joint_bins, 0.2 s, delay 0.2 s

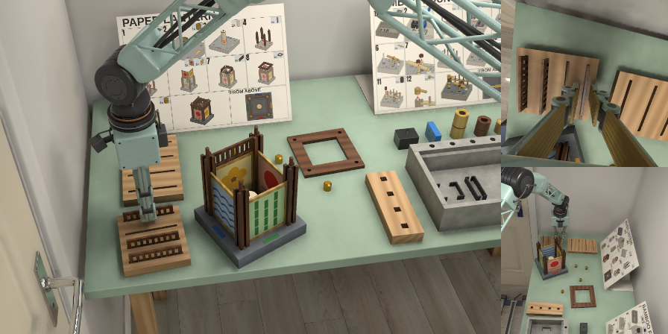R joints 28 55 79 0 45 -33, 851 -434 51, 0 0 -100, 9 -100 0, 20. Torso joints 147. Base. Camera 774 563 1019, -11 -74 -66, -99 16 -1

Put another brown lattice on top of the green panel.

128 128 128 128 128 128 0 128 128 128 128
